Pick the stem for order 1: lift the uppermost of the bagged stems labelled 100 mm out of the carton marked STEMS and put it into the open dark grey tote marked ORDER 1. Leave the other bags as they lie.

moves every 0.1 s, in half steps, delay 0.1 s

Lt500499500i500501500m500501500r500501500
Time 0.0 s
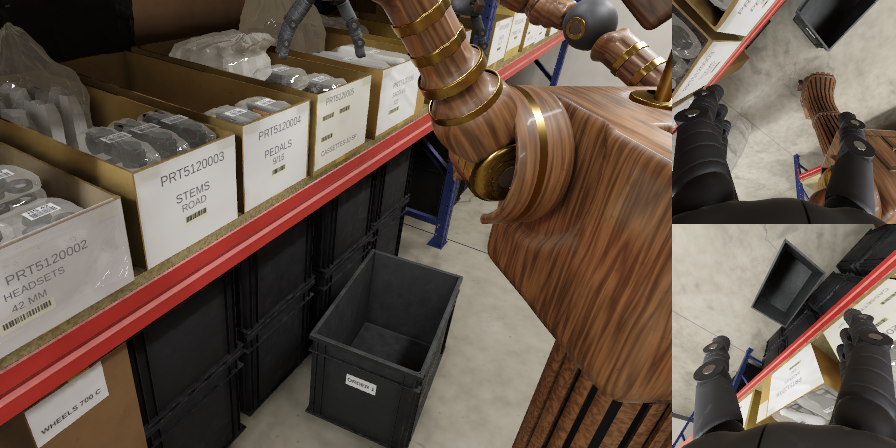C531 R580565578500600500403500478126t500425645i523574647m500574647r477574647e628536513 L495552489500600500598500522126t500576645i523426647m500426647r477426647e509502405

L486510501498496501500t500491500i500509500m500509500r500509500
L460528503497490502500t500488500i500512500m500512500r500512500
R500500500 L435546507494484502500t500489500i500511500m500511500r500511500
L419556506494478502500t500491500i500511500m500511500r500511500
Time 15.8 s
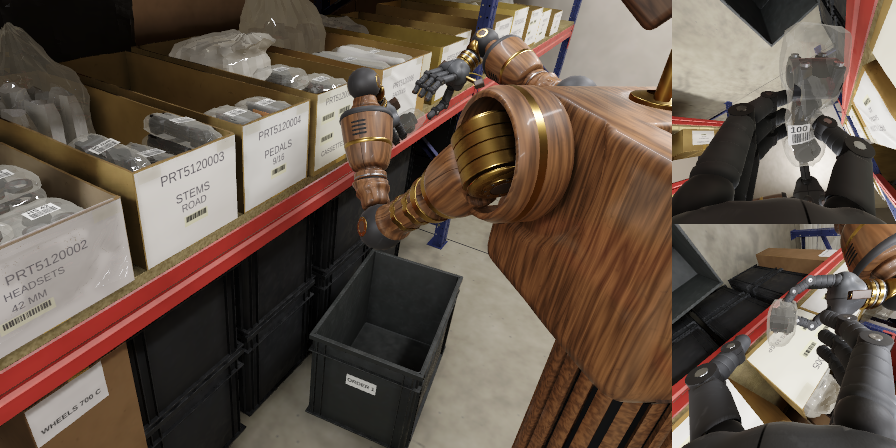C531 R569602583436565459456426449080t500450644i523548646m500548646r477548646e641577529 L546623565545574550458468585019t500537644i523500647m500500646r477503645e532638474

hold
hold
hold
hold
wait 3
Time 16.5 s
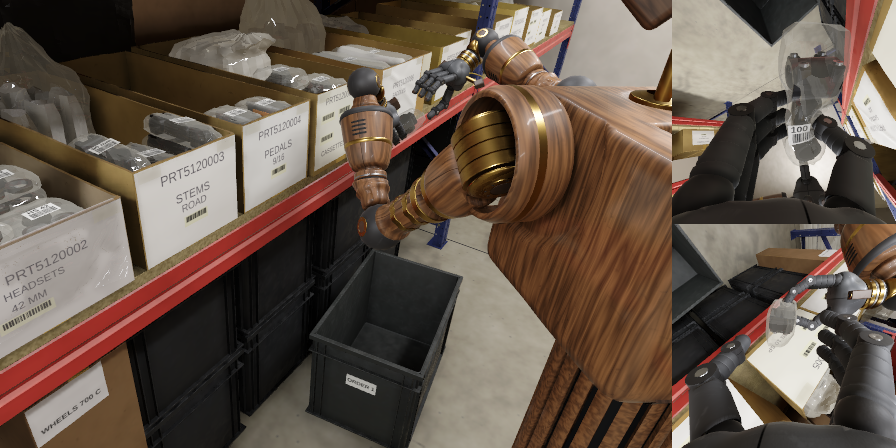C531 R569602583436565459456426449080t500450644i523548646m500548646r477548646e641577529 L546623565545574550458468585019t500537644i523500647m500500646r477503645e532638474

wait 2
R490514490t500506500i500495500m500495500r500495500
R478532481
R466542475i500495500m500495500r500495500
R459542473i500495500m500495500r500495500
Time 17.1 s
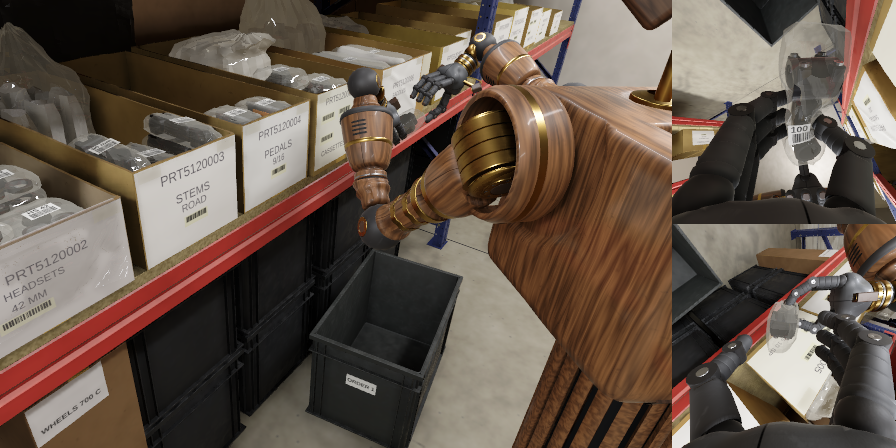C531 R565607581436565460456426449072t500455644i523544646m500544646r477544646e638585527 L546623565545574550458468585019t500537644i523500647m500500646r477503645e532638474

R463536475t500505500i500495500m500495500r500495500
R473526481i500495500m500495500r500495500
R487514490t500505500i500495500m500495500r500495500
Rt500505500i500495500m500495500r500495500
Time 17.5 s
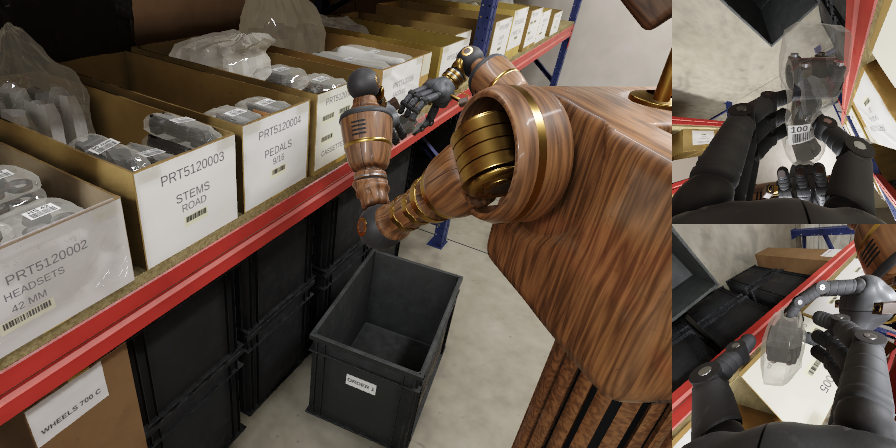C531 R558615576436565459456426450062t500459645i523539646m500539646r477539646e635590525 L546623565545574550458468585019t500537644i523500647m500500646r477503645e532638474

Rt500505500i500495500m500495500r500495500
Rt500505500i500495500m500495500r500495500
Rt500505500i500495500m500495500r500495500
Rt500505500i500495500m500495500r500495500
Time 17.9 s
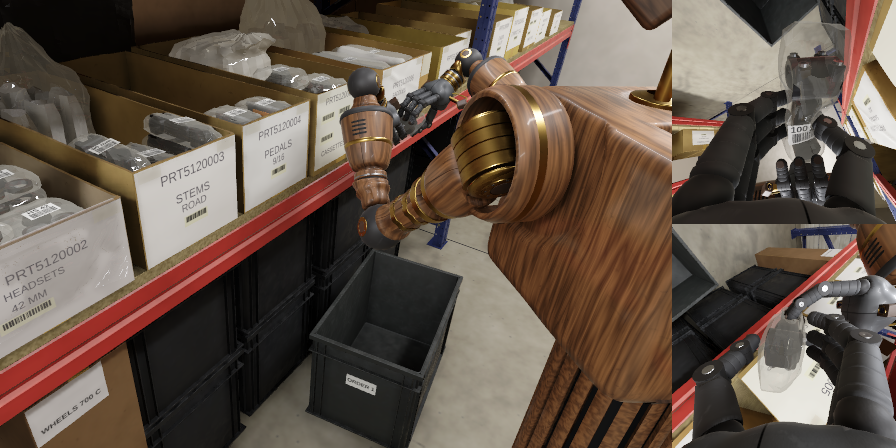C531 R558615576436565459456426449052t500464645i523533647m500533647r477533647e635590524 L546623565545574550458468585019t500537644i523500647m500500646r477504645e532638474

Rt500505500i500495500m500495500r500495500
R502496499t500504500i500495500m500495500r500495500
Rt500504500i500495500m500495500r500495500
Rt500504500i500495500m500495500r500495500
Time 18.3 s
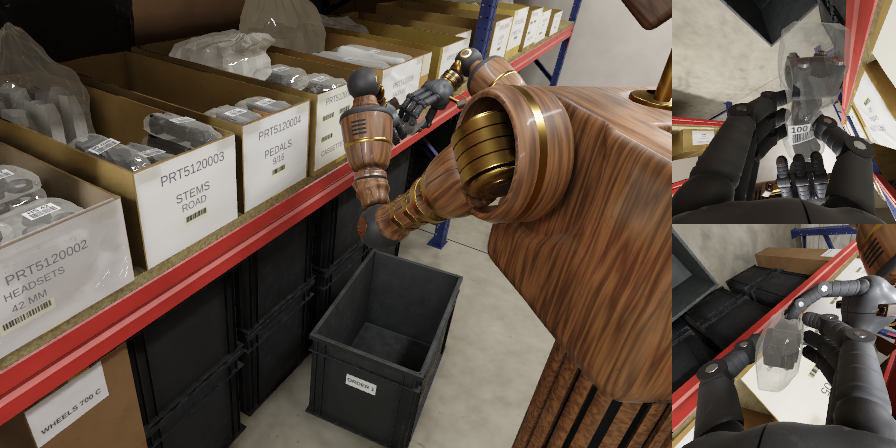C531 R558614576436565459456426449043t500468645i523527647m500529647r477527647e635590524 L546623565545574550458468585019t500537644i523500647m500500646r477504645e532638474

Rt500505500i500495500m500495500r500495500
Ri500495500m500494500r500495500
Rt500505500i500495500m500494499r500495500
Rt500505500i500495500m500493499r500494500
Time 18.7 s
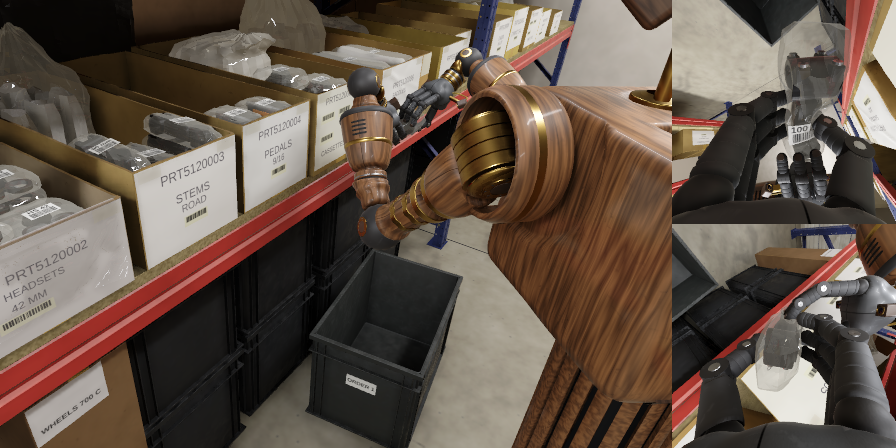C531 R558614576436565459456426449037t500471645i523522647m500526647r477523647e635590524 L546623565545574550458468585019t500537644i523500647m500500646r477504645e532638474

Rt500505500i500495500m500493499r500494500
Rt500506500i500495500r500494499
Rt500501499i500495500m500493499r500493499
Ri500495500m500493499r500493499
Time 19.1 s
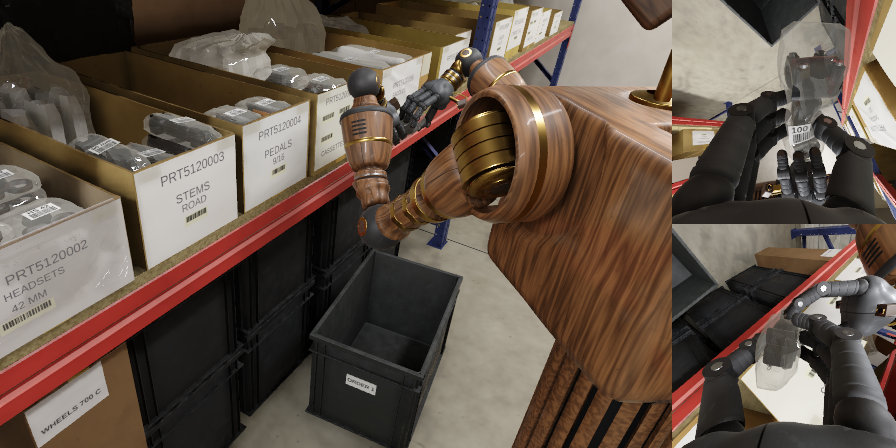C531 R558614576436565459456426449033t500473646i523516647m500523647r477521647e635590524 L546623565545574550458468585019t500537644i523500647m500500646r477504645e532638474

Rt500500499i500495500m500493499r500493499
Ri500495500m500493499r500493499
Rt500501500i500495500m500493499r500493499
Rt500501500i500495500m500493499r500493499
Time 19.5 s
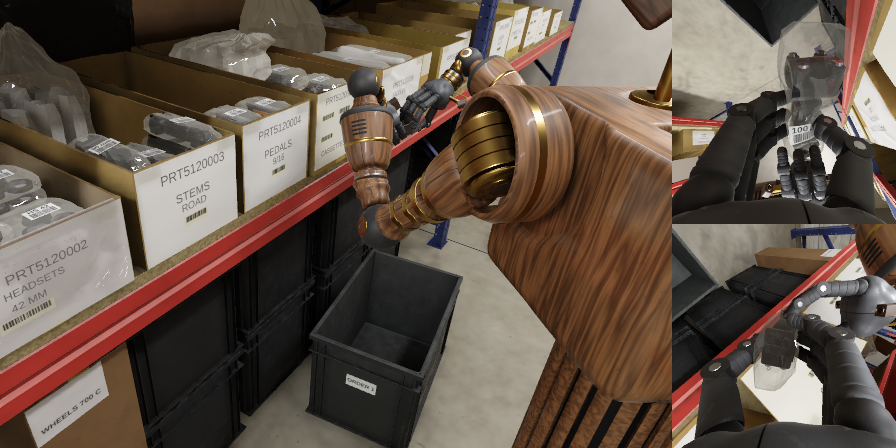C531 R558614576436565459456426449032t500470645i523510647m500520648r477517648e635590524 L546623565545574550458468585019t500537644i523500647m500500646r477504645e532638474

Ri500495500m500492499r500492499
Ri500495500m500492499r500492499
Ri500494500m500492499r500492499
Rt500502499i500494499m500496498r500497498
